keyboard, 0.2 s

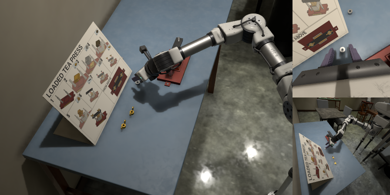R -93 1064 975, -49 77 41, 65 0 76, 47. Base. Camera 1127, -4 78 62, 100 6 0

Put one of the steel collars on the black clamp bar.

> f2
